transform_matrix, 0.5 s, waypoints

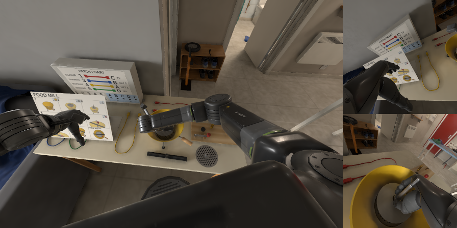R 434 -82 818, 23 4 -97, 16 -99 0, 15, tips 16 30 124, 25 59 126, 7 61 125, -10 42 58, -22 41 52. L 385 254 1028, 0 0 -100, -100 0 0, 96, tips 15 12 123, 21 -106 124, 4 -106 125, -13 -107 122, -28 -104 102. Base. Head -16 54. Camera 62 -17 1468, 56 -16 -81, -27 -96 0
right matrix: 0.960 0.165 0.228 0.434 0.160 -0.986 0.040 -0.082 0.232 -0.002 -0.973 0.818; gripper: 0.015; thumb: 0.016 0.030 0.124; index: 0.025 0.059 0.126; middle: 0.007 0.061 0.125; ring: -0.010 0.042 0.058; little: -0.022 0.041 0.052
left matrix: 0.002 -1.000 0.000 0.385 -1.000 -0.002 -0.002 0.254 0.002 0.000 -1.000 1.028; gripper: 0.096; thumb: 0.015 0.012 0.123; index: 0.021 -0.106 0.124; middle: 0.004 -0.106 0.125; ring: -0.013 -0.107 0.122; little: -0.028 -0.104 0.102
base: 0.000 0.000 0.000
head: -0.273 0.947

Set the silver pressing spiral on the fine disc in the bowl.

right matrix: 0.960 0.164 0.228 0.433 0.158 -0.987 0.042 -0.082 0.232 -0.004 -0.973 0.814; gripper: 0.000; thumb: 0.017 0.039 0.122; index: 0.023 0.055 0.125; middle: 0.006 0.057 0.123; ring: -0.011 0.043 0.057
left matrix: 0.002 -1.000 0.001 0.385 -1.000 -0.002 -0.003 0.254 0.003 -0.001 -1.000 1.028
